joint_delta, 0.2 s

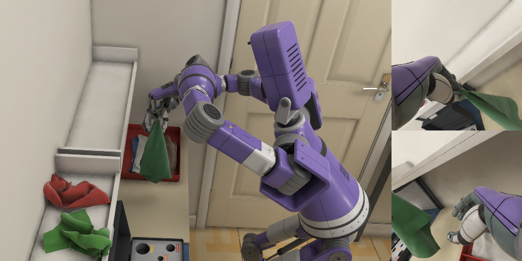R joints 95 57 -76 78 147 -46 -10, 574 -169 206, -26 84 -47, 95 30 0, 33, tips 15 23 124, 23 71 125, 6 71 125, -10 41 66. L joints 149 10 -94 93 73 -109 89, 535 13 402, 7 28 -96, -93 -32 -16, 0, tips 14 -41 125, 25 -49 125, 6 -48 125, -10 -43 56. Torso joints 375. Base. Camera 242 1267 1305, 10 -80 -59, -98 -19 9

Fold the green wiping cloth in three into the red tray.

R500500500501500500500500t500500500i500500500m500501500r500500500 L519461461447531479506500t502480492i496509497m499508496r500501501 B500500500
